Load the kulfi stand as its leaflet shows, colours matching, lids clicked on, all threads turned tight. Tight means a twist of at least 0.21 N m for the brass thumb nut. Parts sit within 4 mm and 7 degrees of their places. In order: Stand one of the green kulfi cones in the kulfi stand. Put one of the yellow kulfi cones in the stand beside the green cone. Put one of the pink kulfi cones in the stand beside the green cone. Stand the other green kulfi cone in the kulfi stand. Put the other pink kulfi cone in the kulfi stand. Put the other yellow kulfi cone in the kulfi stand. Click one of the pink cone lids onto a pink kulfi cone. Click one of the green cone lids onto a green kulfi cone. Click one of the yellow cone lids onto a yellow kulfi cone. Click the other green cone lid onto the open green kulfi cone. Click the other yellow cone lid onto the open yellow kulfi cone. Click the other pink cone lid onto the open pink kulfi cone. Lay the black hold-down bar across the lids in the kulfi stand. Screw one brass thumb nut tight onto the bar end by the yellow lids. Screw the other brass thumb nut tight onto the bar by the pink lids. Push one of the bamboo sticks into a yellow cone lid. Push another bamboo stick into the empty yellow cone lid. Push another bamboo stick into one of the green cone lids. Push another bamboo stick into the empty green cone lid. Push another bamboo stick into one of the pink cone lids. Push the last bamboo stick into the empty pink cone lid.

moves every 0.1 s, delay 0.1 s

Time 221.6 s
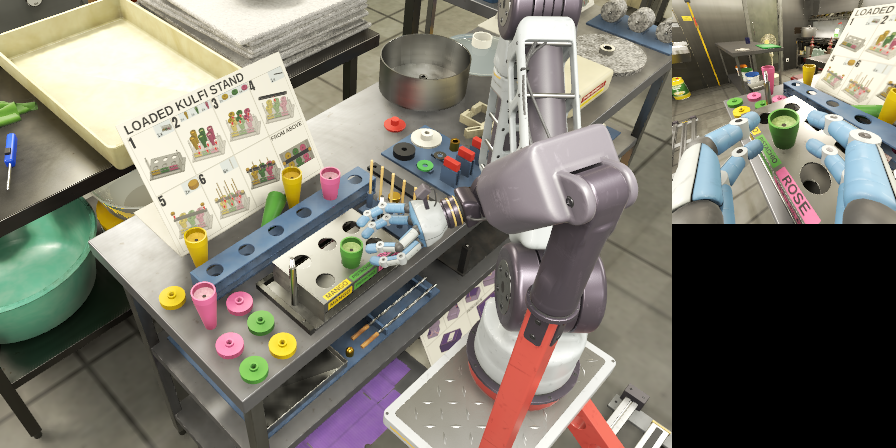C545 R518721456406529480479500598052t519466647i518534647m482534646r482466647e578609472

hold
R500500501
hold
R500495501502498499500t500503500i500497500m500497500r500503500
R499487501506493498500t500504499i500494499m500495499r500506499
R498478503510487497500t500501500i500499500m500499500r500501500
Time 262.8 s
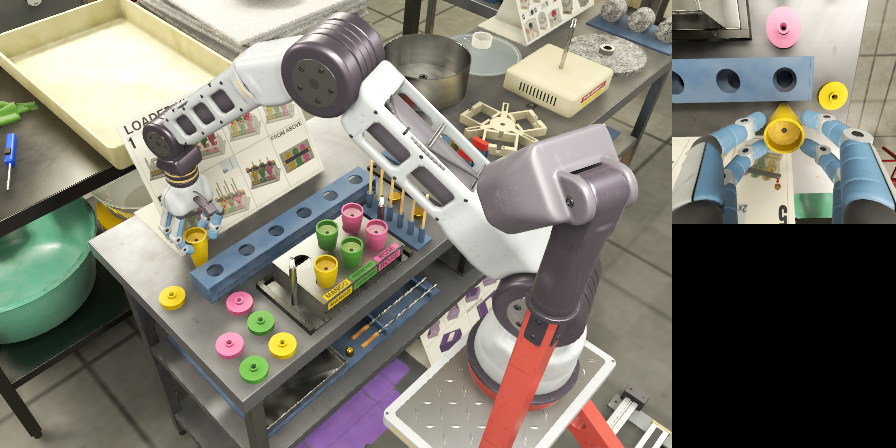C545 R432725463500600500429500429037t518473646i518526647m482526647r482474646e500610427

Rt500504500i500494500m500495500r500505500
Rt500504500i500499499m500495500r500501500
Rt500501500i500496499m500497499r500503499
R500498500t500505498i500489496m500491497r500510497
R500490500t500509496i500483494m500485494r500516494
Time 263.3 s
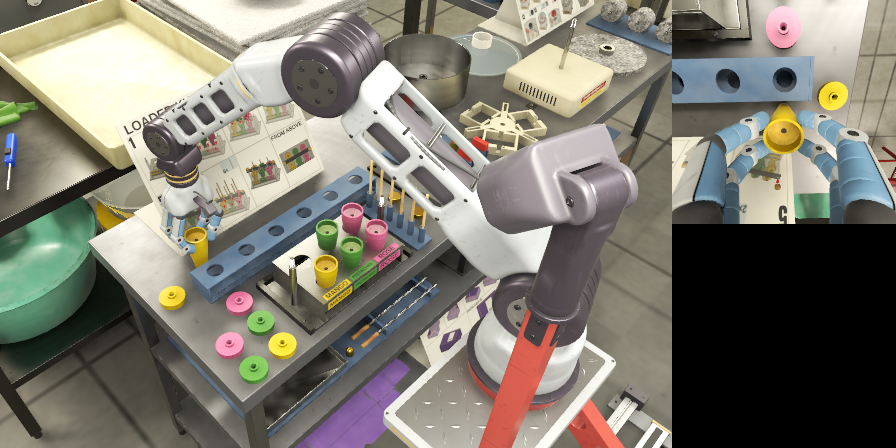C545 R432726463500600500429500429029t518477647i518522647m482522647r482477647e500609427

R500479500t500511496i500482494m500484494r500518494
R502464499i500484494r500517494
R505454499m500486495
R518457497
R532469495
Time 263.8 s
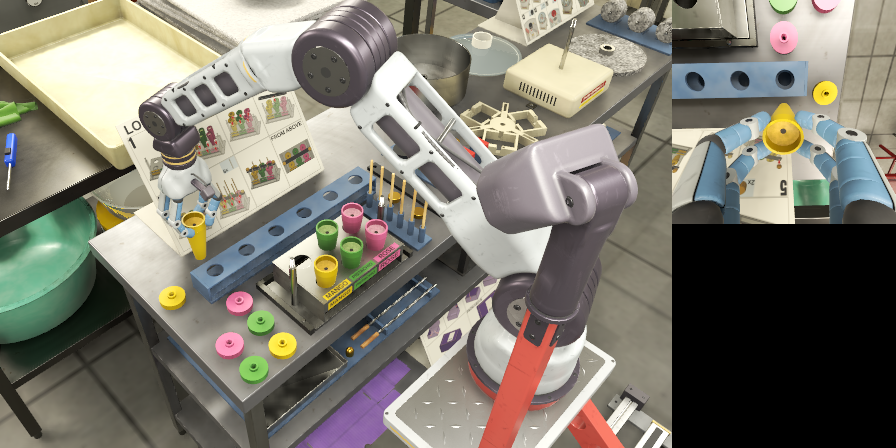C545 R433710462500600500429500429025t519478646i518520646m482519646r482479646e508600424

R546482492
R553492491
R558497490
R558497491
R558496491
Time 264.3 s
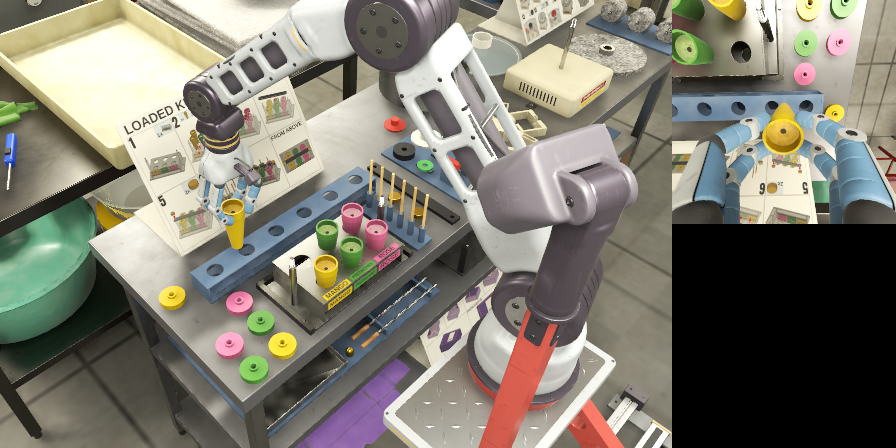C545 R459703458500600500429500429025t519478646i518520646m482519646r482479646e526584418

R556497491
R548498491
R537500493
R522506496
R510511499
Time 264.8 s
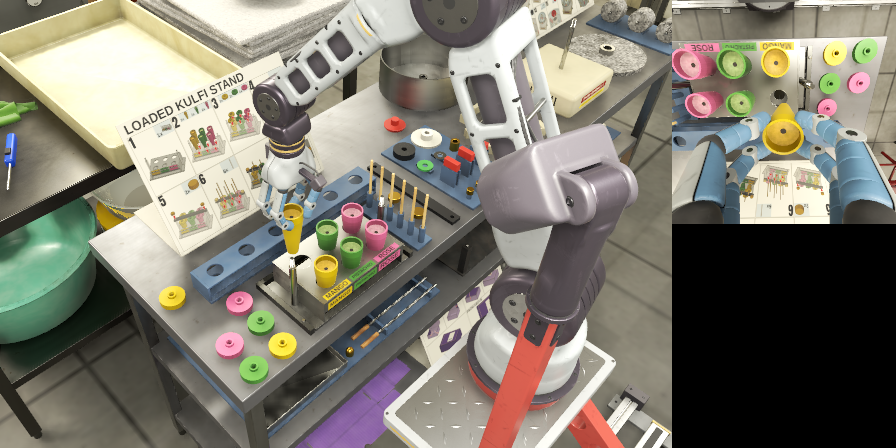C545 R484703454500600500429500429025t519478646i518520646m482519646r482479646e540577414

R502510500
hold
hold
hold
R500506500
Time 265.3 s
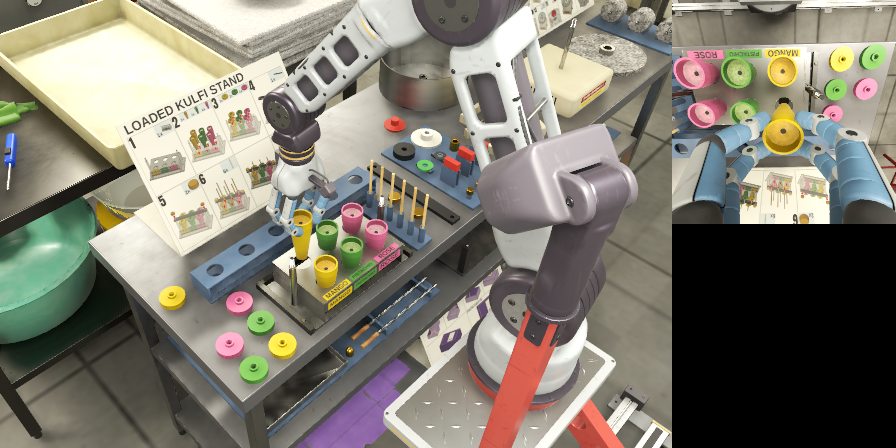C545 R485706454500600500429500429025t519478646i518520646m482519646r482479646e539577415

R500513499
R500520499
R500524500
R500527500
R500526500
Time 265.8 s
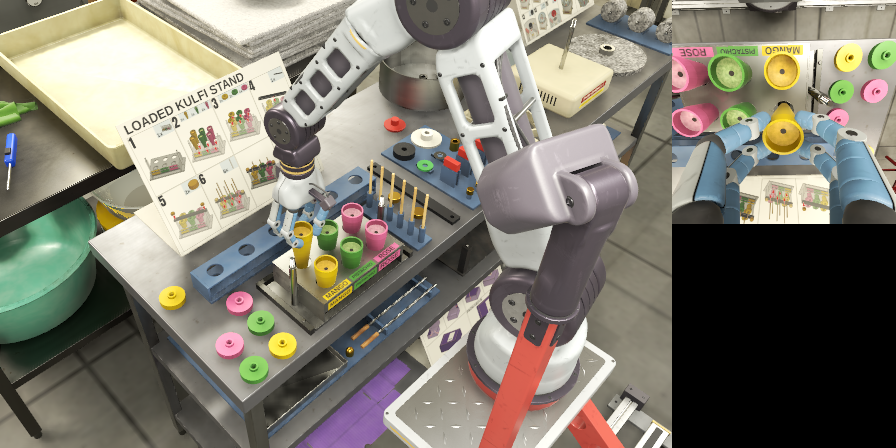C545 R485716454500600500429500429025t519478646i518520646m482519646r482479646e533581419

R500521500
R500515500t500507498i500488497m500490497r500513496
R500509500t500502499i500496499m500496499r500504499
R500505500t500499500i500501500m500501500r500499500
hold
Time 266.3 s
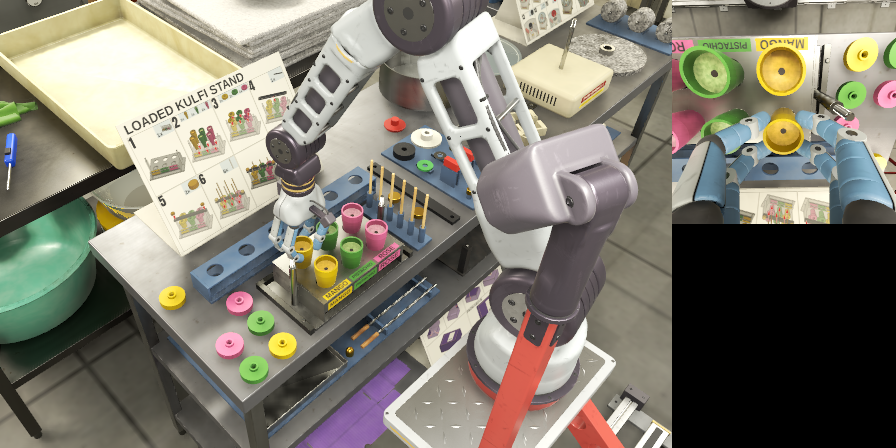C545 R485724454500600500429500429028t519477646i518521647m482521646r482478646e529584422

Rt500499500m500501500
Ri500500499r500499500
R500500500t500497500i500503500m500503500r500497500
Rt500494500i500508500m500508500r500493500
Rt500493500i500509500m500509500r500493500
Rt500496500i500506500m500506500r500496500
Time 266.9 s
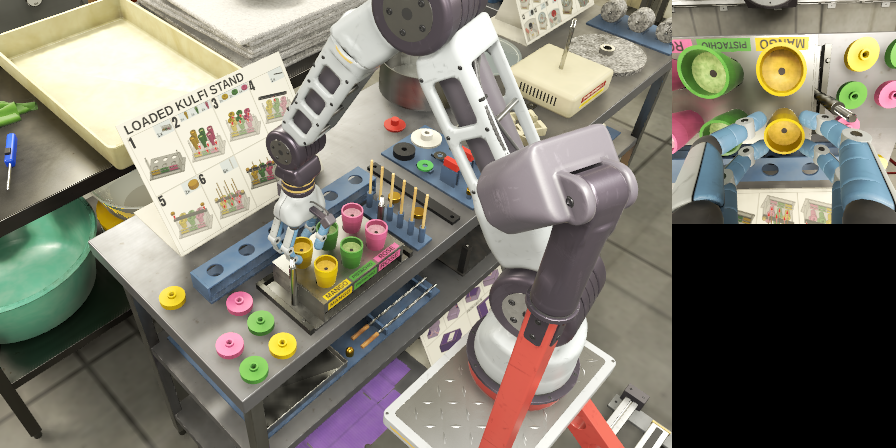C545 R485724454500600500429500429038t519472646i518526646m482526646r482473646e529584423

R500499500t500500501i500502500m500502500
R500491500
R500480500
R498466498
R495457495t500498500i500501500m500502500r500498500
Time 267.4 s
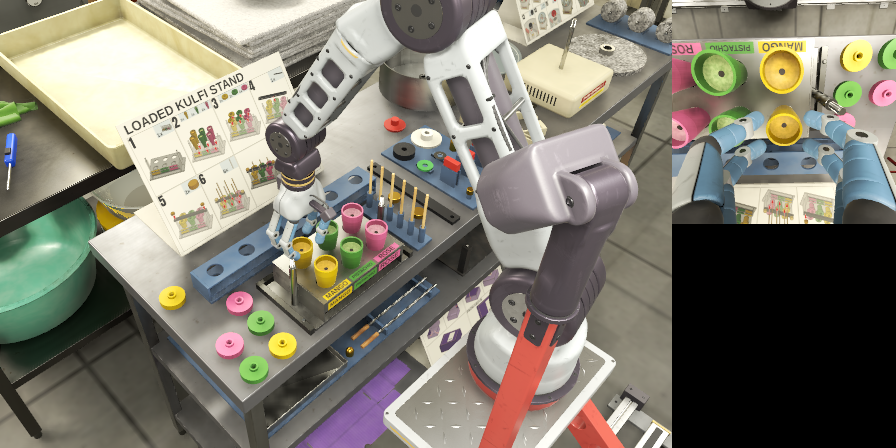C545 R485716454500600500429500429043t519471647i518530646m482530646r482470646e533581419

R489459487t500496500i500503500m500504500r500496500
R483470479
R475489471i500503500
R469506465
R468521462
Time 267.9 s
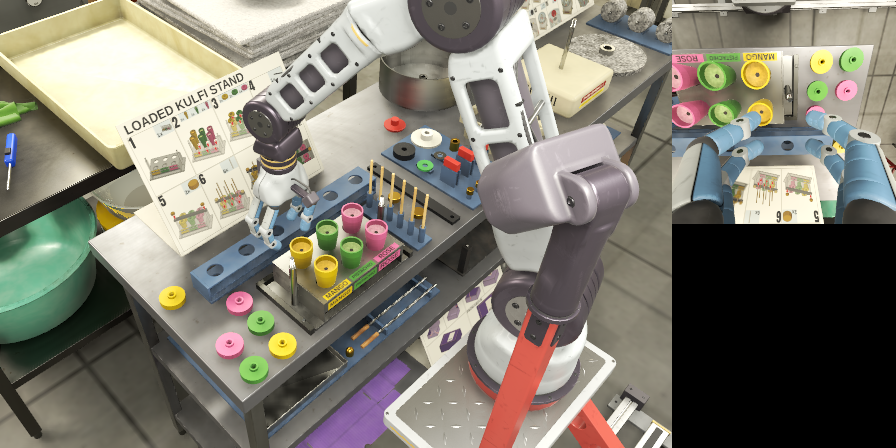C545 R475705442500600500429500429050t519467647i518533646m482533646r482467646e534578410

R469527462
R469530464
R469531464
R471533465
R473535468
